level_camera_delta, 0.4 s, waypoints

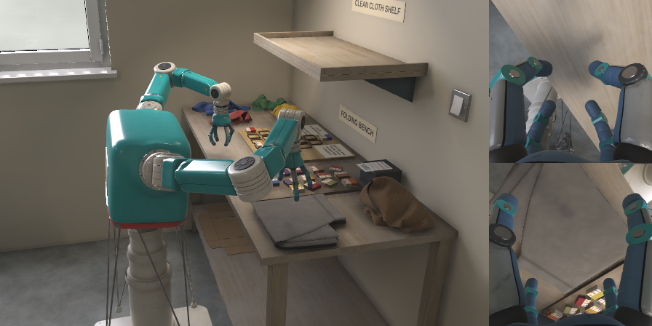R 140 667 1435, 0 100 1, -27 -1 96, 126, tips 0 -73 123, 72 0 123, 0 72 123, -72 0 123. L -91 741 2052, 1 100 0, 83 -1 55, 56, tips 0 34 123, 34 0 123, 0 -35 123, -35 0 123. Base. Camera 1623, 0 38 93, 100 -1 0

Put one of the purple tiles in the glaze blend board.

R499499499 L500499499500500500499t500500500i500500500m500500500r500500500 B470506446
